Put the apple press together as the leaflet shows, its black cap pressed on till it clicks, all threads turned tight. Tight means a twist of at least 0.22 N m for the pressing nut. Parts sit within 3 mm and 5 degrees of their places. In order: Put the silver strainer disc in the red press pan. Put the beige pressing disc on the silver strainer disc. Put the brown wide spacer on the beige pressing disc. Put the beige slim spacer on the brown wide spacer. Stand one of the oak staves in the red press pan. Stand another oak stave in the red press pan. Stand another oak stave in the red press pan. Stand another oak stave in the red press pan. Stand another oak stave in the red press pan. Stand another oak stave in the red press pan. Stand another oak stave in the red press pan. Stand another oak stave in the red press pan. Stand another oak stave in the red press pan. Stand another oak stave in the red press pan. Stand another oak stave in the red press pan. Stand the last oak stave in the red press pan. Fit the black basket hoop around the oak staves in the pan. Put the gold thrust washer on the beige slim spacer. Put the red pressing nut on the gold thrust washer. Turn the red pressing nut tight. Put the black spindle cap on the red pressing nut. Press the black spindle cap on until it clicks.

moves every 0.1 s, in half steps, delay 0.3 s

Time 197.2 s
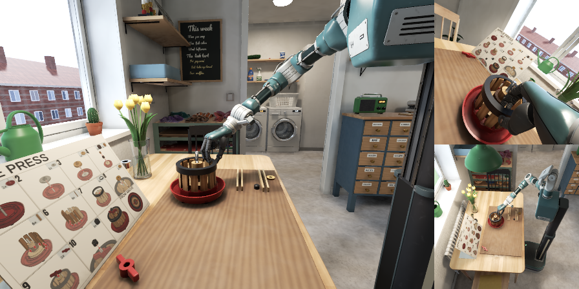C514 R493564441482597481411476462019t515529624i524563626m507563625r490542557l478541552e581478496

R501478496502500498500m500499500
R501456496507500495500r500501503
R499436496514502488500r500500502l500500502
R499424494522502479500
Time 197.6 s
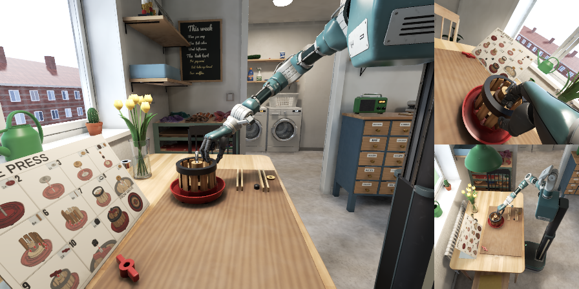C514 R493564441483597481411476462024t515527624i523566626m507566625r490540563l479539557e581478496

R499424494524500478500
R499436492522500479500e460430497
R501462494512500488500e474458496
R503484496
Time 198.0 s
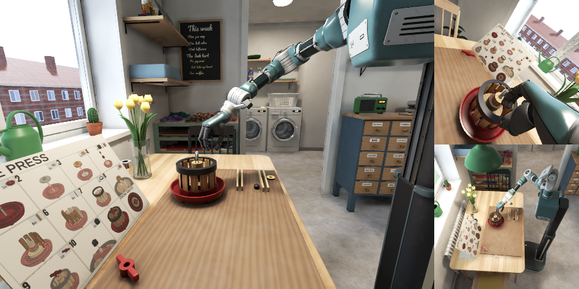C514 R493549441492599493408490461023t515528624i523566626m507566625r490540566l478539560e578467498

hold
hold
hold
hold
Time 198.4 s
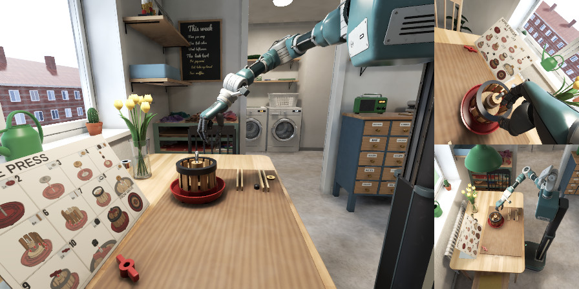C514 R493543441500600500408500461023t515528624i523566626m507566625r490540566l478539560e573458498

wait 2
R504498488500514498500t500498500i500502500m500502500
R508498477500528498500
R509498471502532500500
R507496473502534500500
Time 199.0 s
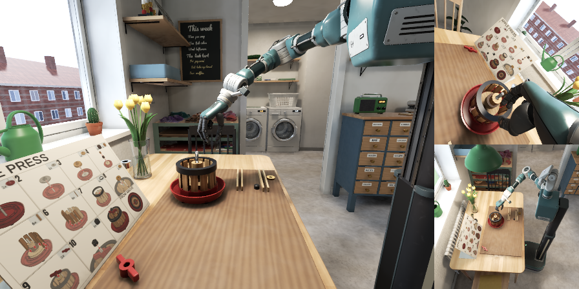C514 R493543440500600500407500464023t515528624i523566626m507566625r490540566l478539560e573459497

R506496475500534500500
R506498475500532500500
R508498475500532500500
R508498477500532500500e480518487
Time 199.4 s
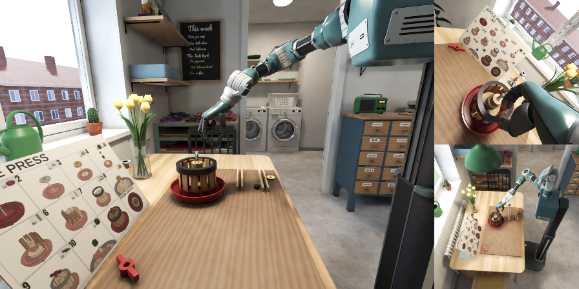C514 R495542435500600500401500488027t515526624i523568626m507568625r490540566l478539560e571465496

R505498485502520500500
R503498492502506500500
hold
hold
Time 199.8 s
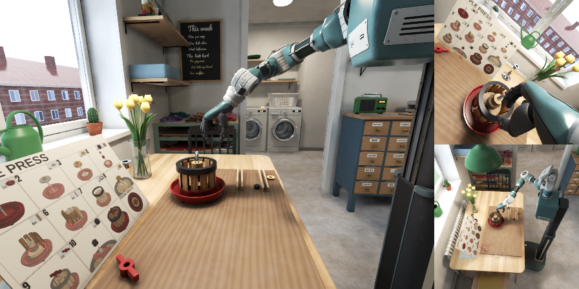C514 R496542431500600500400500508027t515526624i523568626m507568625r490540566l478539560e568469494

R501500496
hold
hold
hold
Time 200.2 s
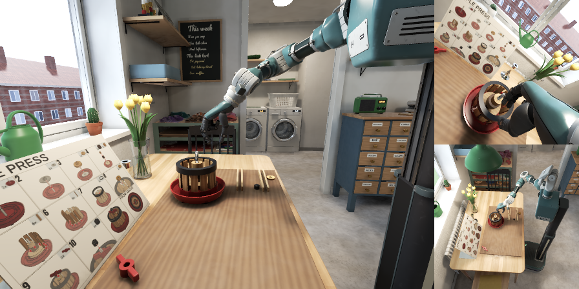C514 R496542431500600500400500509027t515526624i523568626m507568625r490540566l478539560e567469493

R500522498
R498546498
R499558496
R498560498e498528489
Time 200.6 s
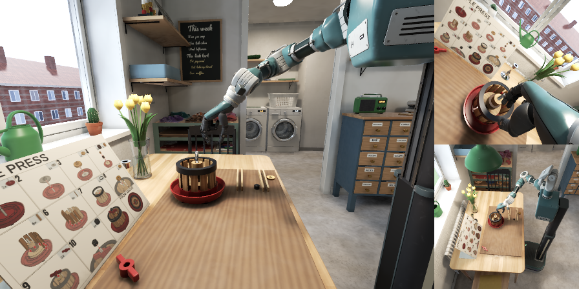C514 R496542431500600500400500509027t515526624i523568626m507568625r490540566l478539560e567469493

R498560498e494526487
R498554498
R498546498
R501538496
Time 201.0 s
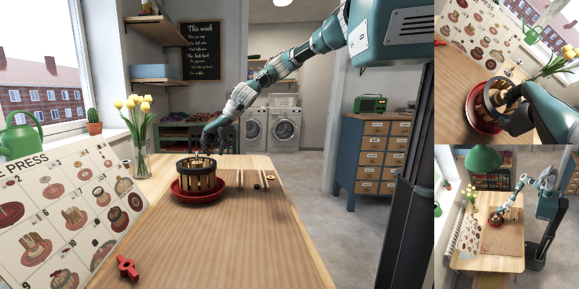C514 R495556431500600500400500509027t515526624i523568626m507568625r490540566l478539560e566477490

R502522498
hold
R500498498
Rt500503500i500496500m500497500
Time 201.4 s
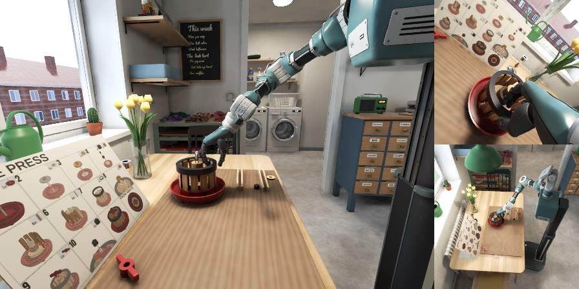C514 R495565431500600500400500509027t515526624i523568626m507568625r490540566l478539560e566481488

Rt500505500i500494500m500495500
Rt500505500i500494500m500495500
Rt500504500i500496500m500495500
Rt500502499i500497499m500498499
Rt501511497i499493498m499494498r500500498l501500498
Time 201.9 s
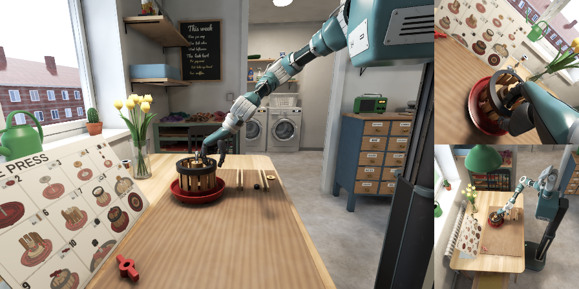C514 R495565431500600500400500509020t515529624i524563626m507564626r490540566l478539560e566481488

Rt502519494i499489496m499491496r500500497l501500497
R505500497t502519493m499491496
Rt501514496i499493498m500494498
R505498497t500504499i499498500m500499500r500500501l500500501
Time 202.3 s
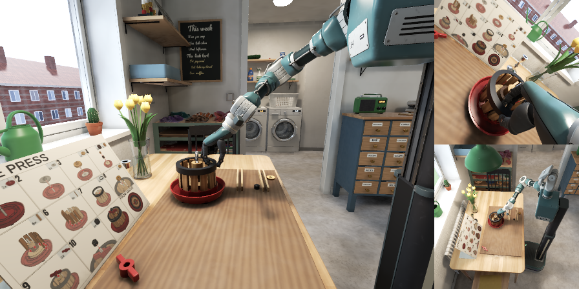C514 R495565431500600500400500509012t515533624i523559625m506560625r490540565l479539559e566481488

Rt500499500i499501500m500501500r500500502
Rt500498500i500502500m500502500
Rt500497500i500502500m500503500l500500501
Rt500497500i500503500m500503500
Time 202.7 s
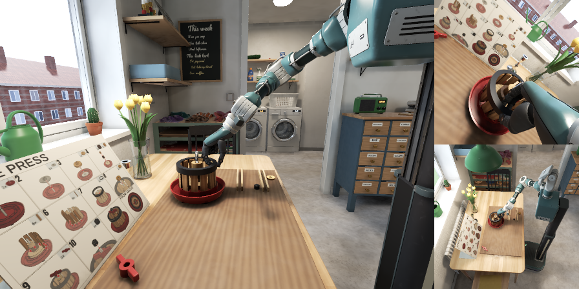C514 R495565431500600500400500509011t515533624i524559626m506559625r490540564l479539557e566481488

hold
Rt500499500
Rt500501500m500501500
Rt500499500i500503500m500502500
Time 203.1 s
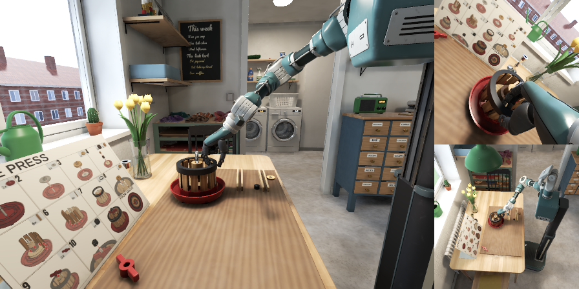C514 R495565431500600500400500509017t515530624i524562625m506562625r490540565l478539559e566481488

R500496498m500502500r500500501l500500501
R500478498t500498500m500502500
R502454498
R502430498e501460516
R502418498e501452518
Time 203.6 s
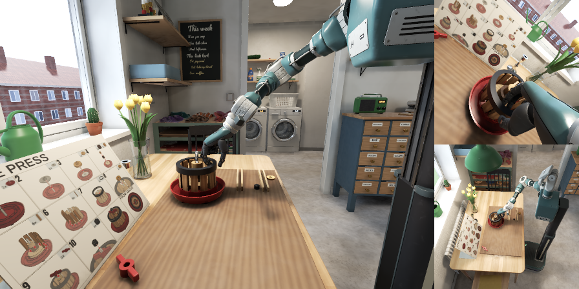C514 R495563431500600500400500509022t515529624i523566625m506565625r490540566l478539559e566481488

R500420498e501456516
R503434496e504464515
R503460496
R500484498
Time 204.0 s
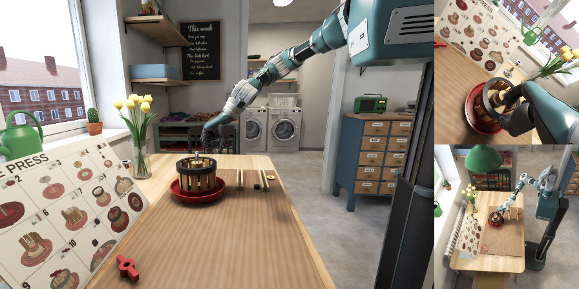C514 R495549431500600500400500509023t515528624i523566625m506566625r490540566l478539560e567474491

R500496498
hold
hold
hold
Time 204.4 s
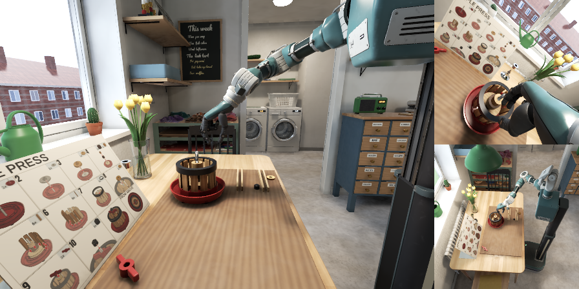C514 R495542431500600500400500509023t515528624i523566625m506566625r490540566l478539560e567469493

hold
R500522498t500498501i500501500m500501501
R500544498
R498558498t500499500
R498560498
R500560498e496528487
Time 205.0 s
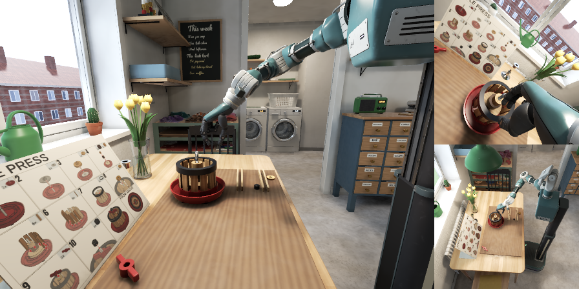C514 R495545431500600500400500509025t515527624i523566625m506566625r490540566l478539560e567470493

R500554498e496522489
R500546498
R501538496
R500522498
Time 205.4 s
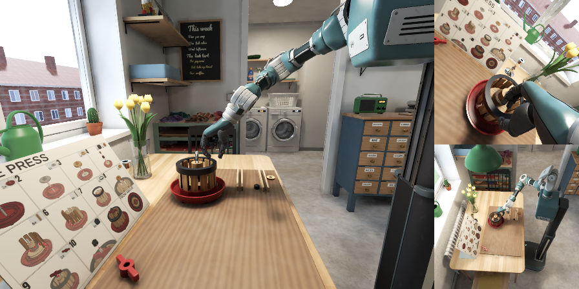C514 R495559431500600500400500509025t515527624i523567625m506567626r490540566l478539560e566478489

hold
hold
Rt500502500i500497500m500496499
Rt500504500i500495500m500494499
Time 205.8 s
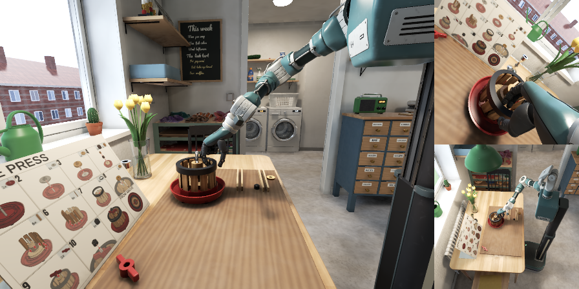C514 R495565431500600500400500509025t515527624i523567625m506567626r490540566l478539560e566481488

Rm500494500
Rt500504500i500496500
Rt500503500
Ri500498499m500498499l501500500
Rt501510497i499494498m500494497r500501498l501500498
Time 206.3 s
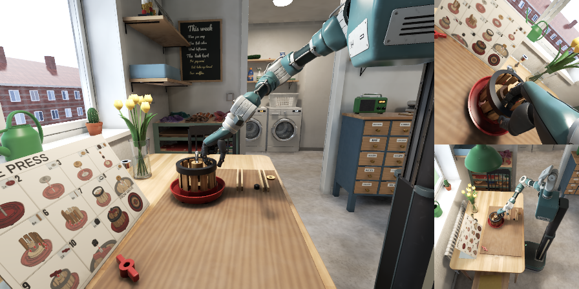C514 R495565431500600500400500509017t515530624i523562625m506561625r490540566l478539560e566481488

Rt502517494i499491497m500491496r500500497
Rr500500497l501500497
R505498497t501513496i499494498m500494498r500500497
R507498497t501509498i499496499m500496499
Rt500503499i500499499m500498499r500500501l500500501
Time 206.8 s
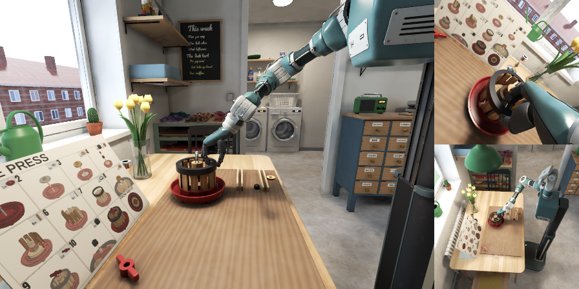C514 R495565431500600500400500509010t515534624i523559625m506559624r490540564l479539558e566481488

Rt500499500i500501500m500500499
Rt500499500i500501500m500501500
Rt500499500i500502500m500502500
Rt500498500i500503500m500503500
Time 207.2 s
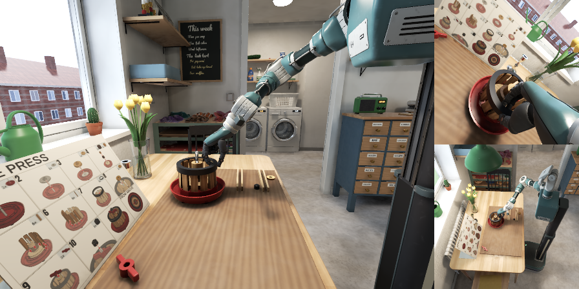C514 R496564431500600500400500509012t515533624i523559625m507559625r490540563l479539557e566481488

Rt500497500m500503500
Rt500498500
Ri500503500m500503500r500500501l500500501
Rt500499500m500503500r500500502
R500496498l500500502
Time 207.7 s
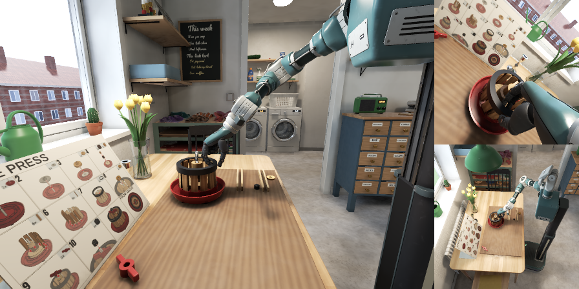C514 R496564431500600500400500509017t515530624i523562625m507562625r490540564l479539558e566481488

R502478498i500502501
R502454498t500499501
R500430498t500499500
R503418496t500499500e501454518
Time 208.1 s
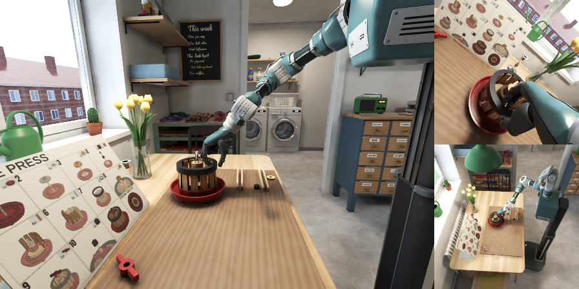C514 R496564431500600500400500509022t515529624i523565625m507566625r490540565l479539559e567480489

R503420496e501454516
R503432496e502462512
R500460498
R500486498
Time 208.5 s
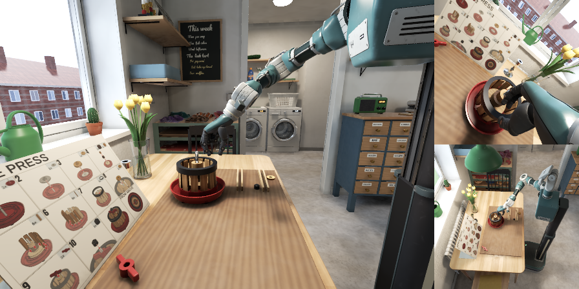C514 R496551431500600500400500509024t515528624i524567626m507566625r490540566l479539560e567474491

hold
R501498496
hold
hold
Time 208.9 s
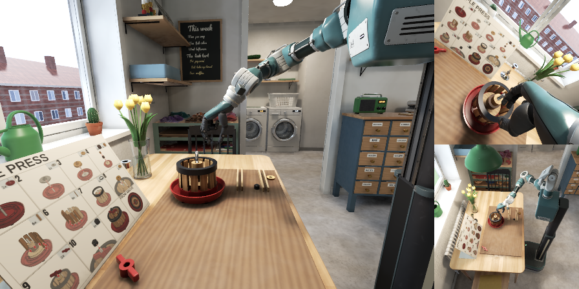C514 R496542431500600500400500509024t515527624i524567626m507566625r490540566l479539560e567469493

hold
B499502503
B496508512
B491517526
R501498492 B486527540
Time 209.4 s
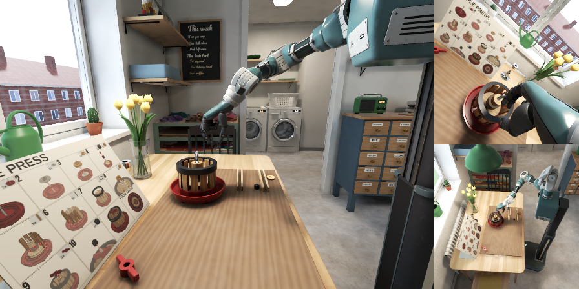C514 R495541431500600500400500509024t515527624i524567626m507566625r490540566l479539560e567469493

B482535551
B478541561
B475545568
B472548573
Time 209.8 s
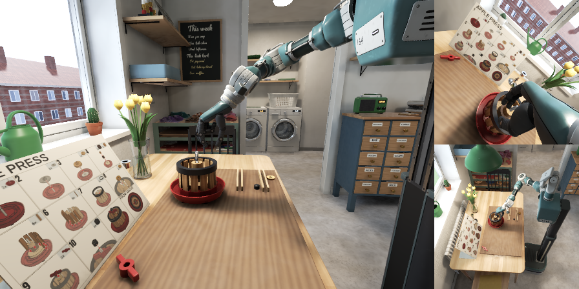C514 R493541412500600500400500500024t515527624i524567626m507566625r490540566l479539560e560469483

B472550575
B472549575
B473547572
B475544567
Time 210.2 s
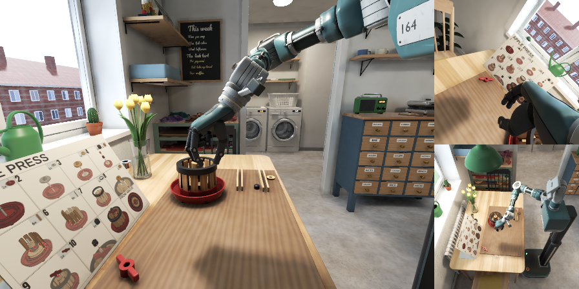C514 R493541365500600500402500480024t515527624i524567626m507566625r490540566l479539560e545469451

B478539559
B482532549
B487524538
B492516525
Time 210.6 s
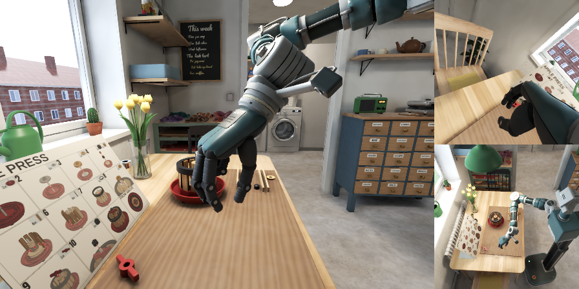C514 R504541315500600501409500458024t515527624i524567626m507566625r490540566l479539560e535469405

B496508511
hold
hold
hold
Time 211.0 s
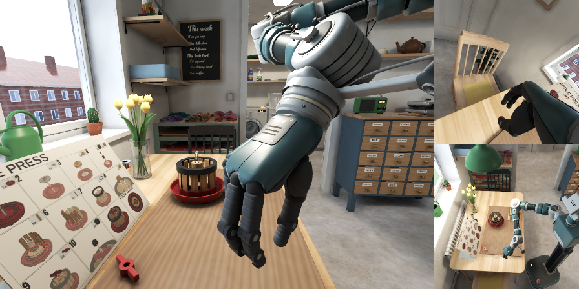C514 R511541298500600501413500450024t515527624i524567626m507566625r490540566l479539560e534469390

hold
hold
Ri500501500
R502500500t500493502i500509502m499494496
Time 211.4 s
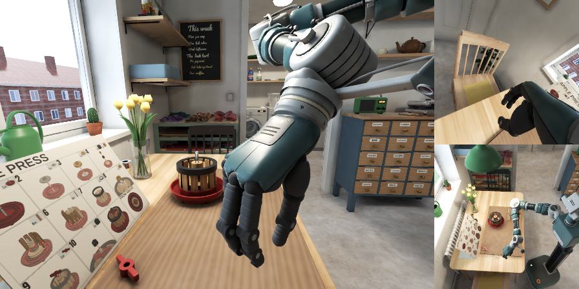C514 R511542299500600500413500451024t515527624i524567626m507566625r490540566l479539560e534469391

Rt500480502i497523502m498482481
Rt500468500i493533499m499478464
Rt501468497i494530496m500487460
Rt500478497i494518496m501495472
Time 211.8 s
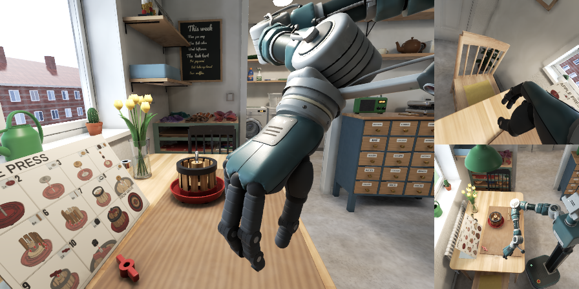C514 R511541299500600500413500451028t515524625i524572627m506563623r490540566l479539560e534469391

Rm501499487
R502498498t500496499m501499493
hold
Rm500500497
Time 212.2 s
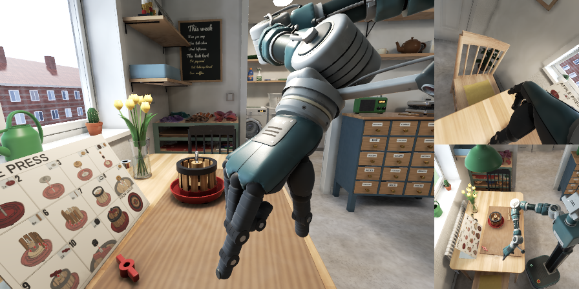C514 R511542299500600500413500451071t515489623i516606624m506544579r490540566l479539560e534469391

R501498496
R499494492500500502500
R496490487
R493488483497500504500e501512494
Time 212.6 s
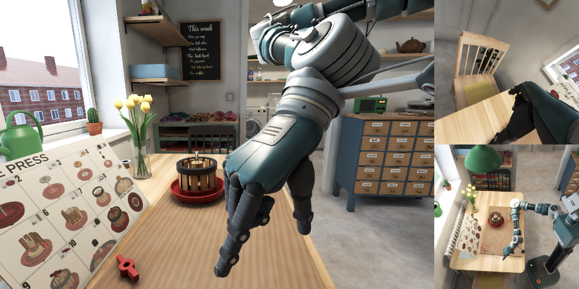C514 R511541299500600500413500451071t515488623i515605624m506543575r490540566l479539560e534469390

R488484478495502503500e501516494
R486480473495502505500e500516490
R483474469495502505500e498516486
R482472464495502505500e497520479
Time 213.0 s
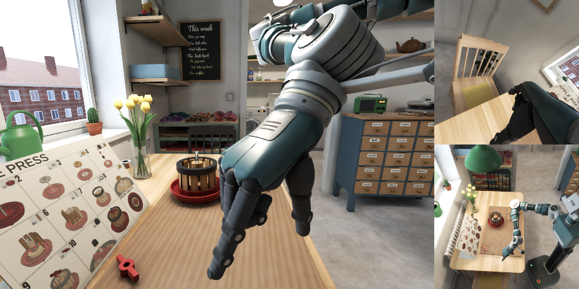C514 R509539295498600498413498451071t515488623i515605624m506543574r490540566l479539560e534471389

R478468462493502505500e499524482
R476464460491504505500e499526480
R474460461491506505500e500526478
R472458461491506505500e501530472
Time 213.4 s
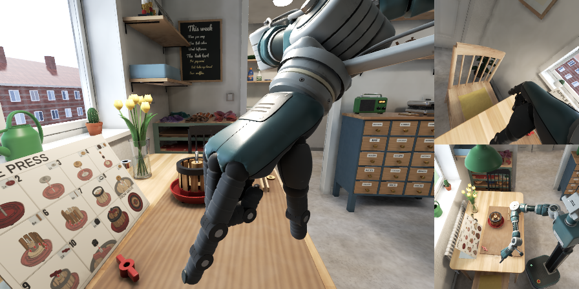C514 R504533288494600494412492452071t515488623i515605624m506543574r490540566l479539560e533475385

R470456463489508504500e503532472
R469454466488510502500e507538471
R468454472488512500500e509542469
R465458480488514498500e512544467
